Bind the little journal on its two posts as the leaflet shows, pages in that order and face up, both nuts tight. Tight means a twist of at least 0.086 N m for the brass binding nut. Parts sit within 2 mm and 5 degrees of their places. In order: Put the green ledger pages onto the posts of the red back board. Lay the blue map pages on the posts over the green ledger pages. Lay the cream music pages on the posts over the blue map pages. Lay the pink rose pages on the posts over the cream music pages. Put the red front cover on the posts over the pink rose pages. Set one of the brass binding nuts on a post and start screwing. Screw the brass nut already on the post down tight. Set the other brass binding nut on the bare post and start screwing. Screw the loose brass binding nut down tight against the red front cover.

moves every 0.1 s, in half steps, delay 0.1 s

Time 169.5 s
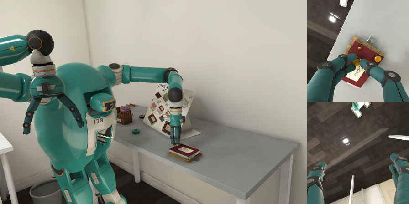C514 R423558415500600500596500528126t500425646i512574647m488574647e351515413 L523622518500600500536500593006t500512645i512489647m488489646e524552591

hold
hold
L494502506
L486506511
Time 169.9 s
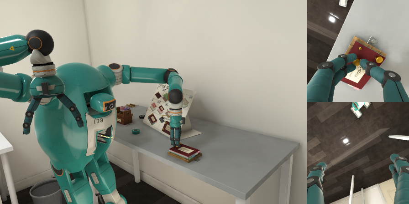C514 R423558415500600500596500528126t500425646i512574647m488574647e351515413 L523623518500600500536500593006t500512645i512489647m488489646e524552591

L483506514
L483506514
L486506511
L489508509
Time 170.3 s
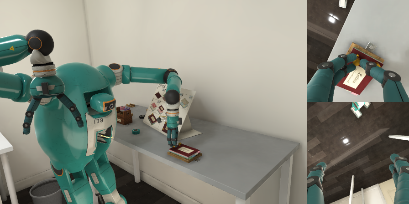C514 R423558415500600500596500528126t500425646i512574647m488574647e351515413 L520624520500600500536500593006t500512645i512489647m488489646e524553593

L493510504
L498512501
L500508500497500499500
L500506500t500496499i500505498
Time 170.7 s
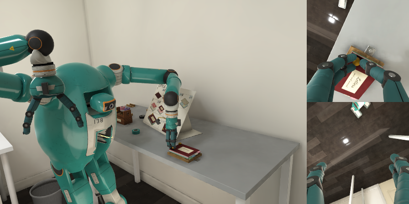C514 R423558415500600500596500528126t500425646i512574647m488574647e351515413 L519626521500600500536500593006t500512645i512489647m488489646e523554594

L500506500500500500500
hold
hold
L502502499500546500500
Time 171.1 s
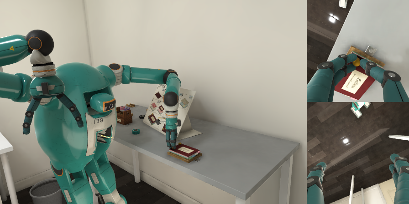C514 R423558415500600500596500528126t500425646i512574647m488574647e351515413 L519627521500600500536500593006t500512645i512490646m488489646e523554595

L502502499500594500500
L502502499500612500500e503486493
L502502499500616500500
L501502497500616500500
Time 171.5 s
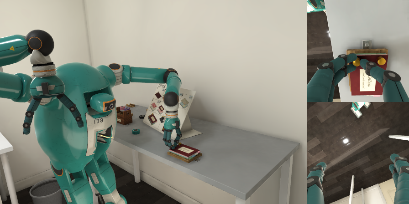C514 R423558415500600500596500528126t500425646i512574647m488574647e351515413 L519627521500600499585500553006t500513645i512490646m488489646e524553594

L501502497500614500500
L501502497500614500500
L501502497500614500500
L501502497500614500500e502486492
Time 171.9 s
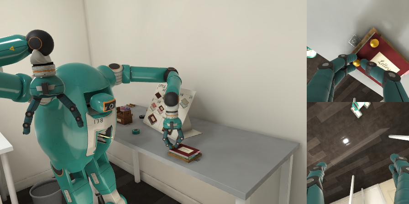C514 R423558415500600500596500528126t500425646i512574647m488574647e351515413 L519627520500600499596500471006t500512645i512490646m488489646e524551593

L499502498500612500500
L499502498500614500500
L498502497500614500500
L497502499500616500500
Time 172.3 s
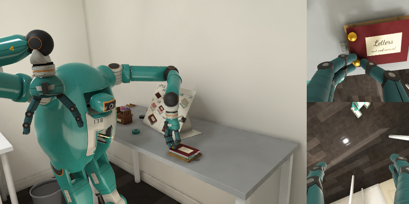C514 R423558415500600500596500528126t500425646i512574647m488574647e351515413 L519627520500600500542500409006t500512645i512490646m488489646e524549592

L497502499500612500500
L497502499500612500500e502488496
L497502499500614500500
L498500501500614500500
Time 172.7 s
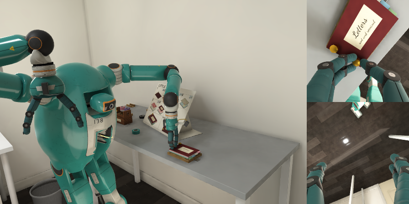C514 R423558415500600500596500528126t500425646i512574647m488574647e351515413 L518627520500600500460500408005t500512645i512490646m488489646e525547591

L498500501498614501500
L498502501498614501500
L498502501500614500500
L499502503500614500500e501488497
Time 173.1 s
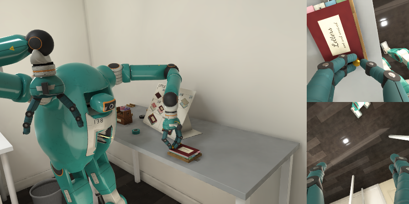C514 R423558415500600500596500528126t500425646i512574647m488574647e351515413 L518627520500600499405500470005t500512645i512490646m488489646e525546591

L499502503500614500500
L499500503500612500500
L501500502500612500500
L501502502500612500500
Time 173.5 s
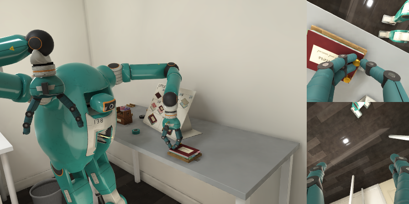C514 R423558415500600500596500528126t500425646i512574647m488574647e351515413 L518627521501600499414501551006t500512645i512490646m488489646e525544591

L501502502500614500500
L501500502500614500500e501490497
L503500501501606502500
L503502501501566502500
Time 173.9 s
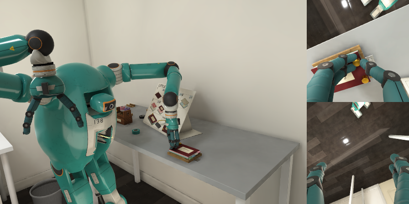C514 R423558415500600500596500528126t500425646i512574647m488574647e351515413 L518627521500600499480501598006t500512645i512490646m488489646e525542591

L500502500500526500500
hold
hold
hold
Lt500495498i500503499
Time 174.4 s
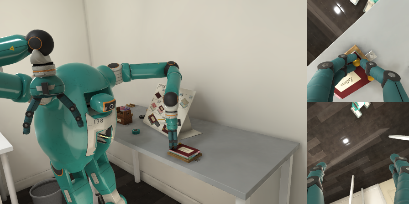C514 R423558415500600500596500528126t500425646i512574647m488574647e351515413 L518627521500600500501500600006t500512645i512490646m488489646e525542591

hold
Lm500502499
Lt500498499i500502500m500501500
Lt500501500i500500499m500499500
Lt500502500i500499500m500498500
Lt500503500i500497500m500497500
Lt500504500i500496500m500496500
Lt500506500i500492500m500494500
Li500491500m500493500
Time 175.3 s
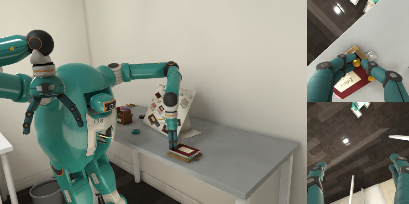C514 R423558415500600500596500528126t500425646i512574647m488574647e351515413 L518627521500600500500500600011t500515645i512488646m488486646e525542591

Li500492500m500493500
Li500494500
Li500498501m500499501
Li500501501
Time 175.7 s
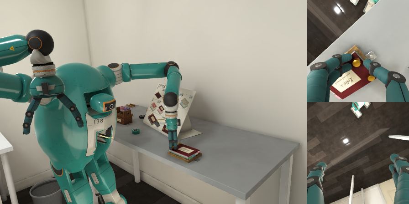C514 R423558415500600500596500528126t500425646i512574647m488574647e351515413 L518627521500600500500500600024t500520645i512479646m488479646e525542591

L500498500i500503500m500501500
L501496502m500501500
L501492502m500502500
L500490500500470500500i500501500m500501500
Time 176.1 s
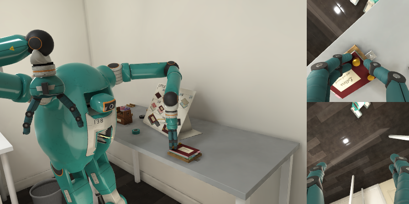C514 R423558415500600500596500528126t500425646i512574647m488574647e351515413 L518626521500600500500500600023t500520645i512480646m488480646e525542591

L499492498500426500500
L496496498500396500500
L496498498500388500500e499500498
L498500497500386500500
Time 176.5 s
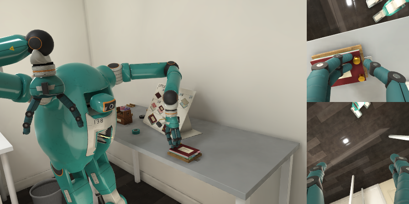C514 R423558415500600500596500528126t500425646i512574647m488574647e351515413 L518625521500600499446501584022t500520645i512481647m488481647e525542592

L498500497500388500500
L499502498500388500500
L501500497500388500500
L502500496500386500500e501502497
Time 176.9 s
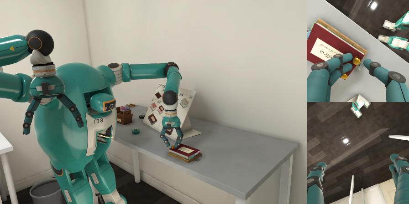C514 R423558415500600500596500528126t500425646i512574647m488574647e351515413 L518625520500600499401500516022t500520645i512481647m488481647e525543591

L501500497500386500500
L502500499500386500500
L502500499500388500500
L504500500500388500500e499502498
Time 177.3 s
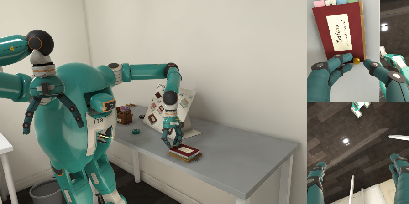C514 R423558415500600500596500528126t500425646i512574647m488574647e351515413 L518625520500600500422500437022t500520645i512481647m488481647e525544591

L504500500500388500500
L503500501500388500500
L503502501500388500500
L503500501500386500500
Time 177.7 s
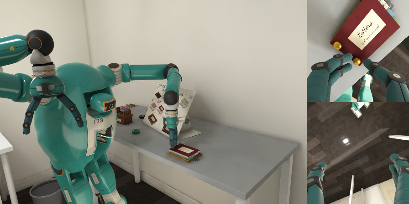C514 R423558415500600500596500528126t500425646i512574647m488574647e351515413 L519625520500600499495499400022t500520645i512481647m488481647e524545592

L501500502500386500500e501502502
L499500503500388500500
L500500504500388500500
L500500504500386500500
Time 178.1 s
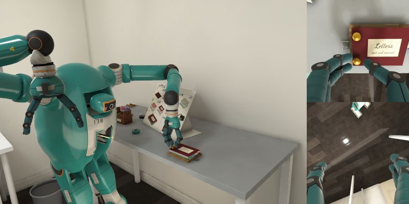C514 R423558415500600500596500528126t500425646i512574647m488574647e351515413 L519625520500600499571499430022t500520645i512481647m488481647e525547592

L499502503500386500500
L498502501500386500500e498504501
L498500501500386500500
L498500501500388500500
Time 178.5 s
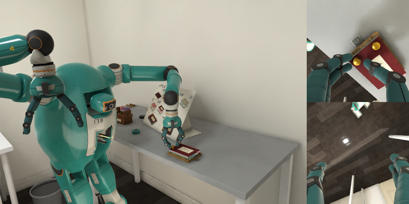C514 R423558415500600500596500528126t500425646i512574647m488574647e351515413 L519625521501600499600499507022t500520645i512481647m488481647e524548594

L497504502501386502500
L498502501500388500500e500506500
L498500501500388500500
L497500499500418500500
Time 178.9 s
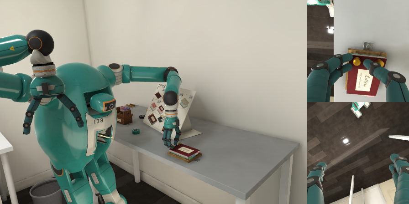C514 R423558415500600500596500528126t500425646i512574647m488574647e351515413 L518626521501600500561500579022t500520645i512481647m488481647e524550594

L498500501500462500500
L500500500
hold
Lt500499500m500501500
L500502500t500495500i500505500m500505500
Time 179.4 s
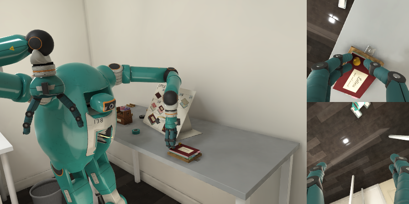C514 R423558415500600500596500528126t500425646i512574647m488574647e351515413 L518625521500600500537500593022t500520645i512481647m488481647e524551594

L502502499
Lt500495500i500505500m500505500
Lt500495500i500505500m500505500
Lt500495500i500505500m500505500
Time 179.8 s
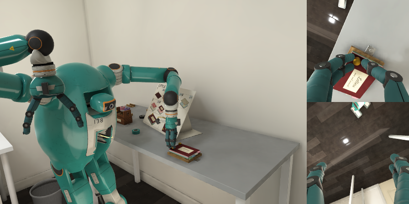C514 R423558415500600500596500528126t500425646i512574647m488574647e351515413 L518626521500600500538500593012t500515645i512486647m488486647e524551594

Lt500495500i500505500m500505500
Lt500501500i500505500m500500499
Li500505500
L500502500t500501499i500506499m500500499
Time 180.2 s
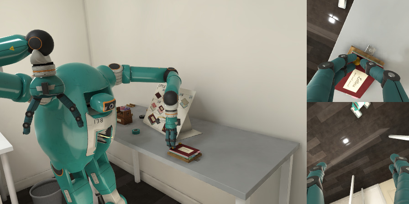C514 R423558415500600500596500528126t500425646i512574647m488574647e351515413 L518626521500600500538500593007t500514646i512490647m488488647e524551594

Lt500492497i500504498m500506499
Lt500483493i500510495m500512496
Lt500481491i500512493m500514494
Lt500483492i500513494
Li500510495m500510495
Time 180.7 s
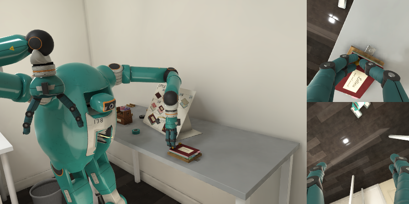C514 R423558415500600500596500528126t500425646i512574647m488574647e351515413 L519625521501600500538500593000t500510644i512494646m488491646e524551594

L501506502500528500500t500491496i500506497m500509496
L501508502500574500500t500490495i500507497m500510496
L503508501500604500500t500489495
L503510501501614502500i500508496m500511495e501492494
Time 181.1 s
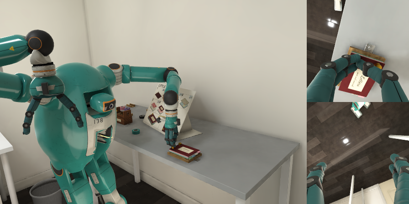C514 R423558415500600500596500528126t500425646i512574647m488574647e351515413 L519625521501600499559500581000t500505642i512497644m488492645e524551594

L504510500501614502500t500488494i500509496m500512495e501490494
L504510500500614500500e501494494
L502510499500614500500t500487493i500510495m500513494e501496494
L502510499502614499500
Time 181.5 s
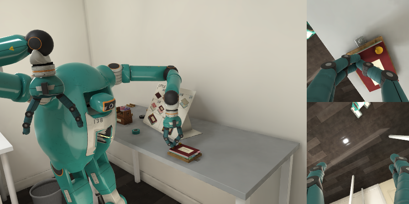C514 R423558415500600500596500528126t500425646i512574647m488574647e351515413 L519625521500600499600500510000t500505642i512497644m488492645e524548593

L502510499502616499500t500485492i500511494m500514493
L502510499500614500500
L502510499500614500500t500484491i500512494m500516493
L502510499500614500500
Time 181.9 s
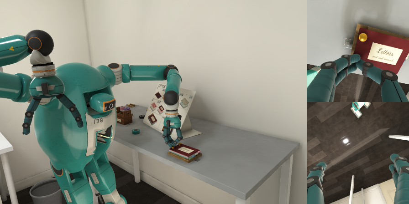C514 R423558415500600500596500528126t500425646i512574647m488574647e351515413 L519625520500600499574499432000t500504642i512497644m488492645e524547592

L500510500502614499500e500494493
L500510500502616499500e502492492
L501510502500614500500e501494494
L501510502500614500500
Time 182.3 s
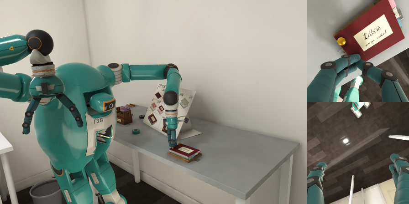C514 R423558415500600500596500528126t500425646i512574647m488574647e351515413 L519625520501600500498500400000t500504642i512497644m488492645e524545591

L501510502500614500500
L501510502500614500500
L501510502500614500500
L501510502500614500500
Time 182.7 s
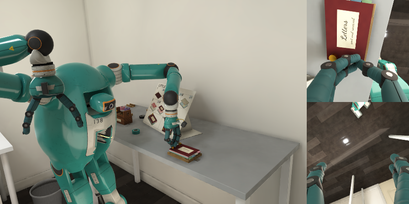C514 R423558415500600500596500528126t500425646i512574647m488574647e351515413 L518625520500600499424500435000t500505642i512497644m488492645e525544591

L502510503500616500500e501494497
L502510503500614500500e501492497
L502510503500614500500e499496498
L502510503500614500500e500498500
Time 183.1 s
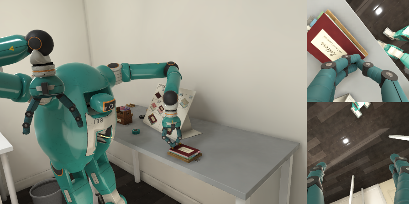C514 R423558415500600500596500528126t500425646i512574647m488574647e351515413 L518625520500600500401500514000t500505642i512497644m488492645e525542591

L502510503500612500500e500498500
L502510503500614500500
L504510502500616500500
L504510502500614500500
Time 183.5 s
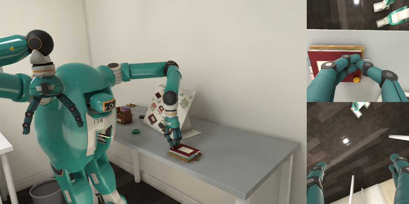C514 R423558415500600500596500528126t500425646i512574647m488574647e351515413 L518625521500600500444501583000t500505642i512497644m488492645e525541591

L504510502500586500500
L504510502500540500500
hold
L501510502
